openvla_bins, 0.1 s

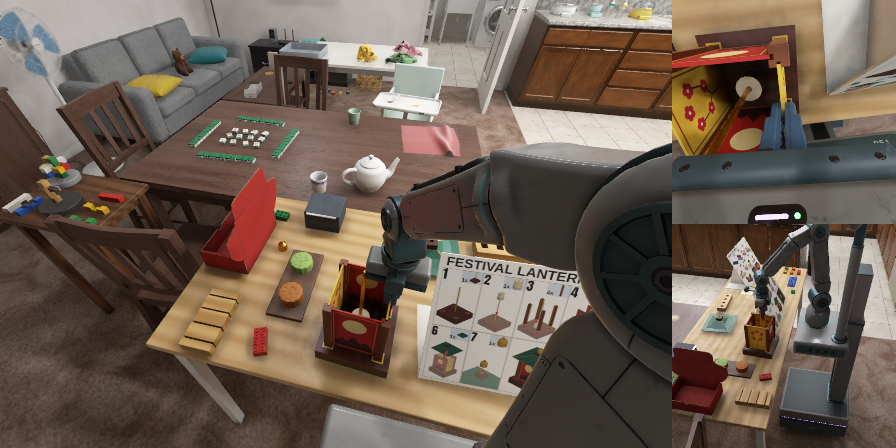R 113 151 613, 0 73 69, 96 20 -21, 2. Base. Camera 725, 0 -72 -69

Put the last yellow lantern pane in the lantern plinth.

128 128 128 128 128 128 0 128 128 128
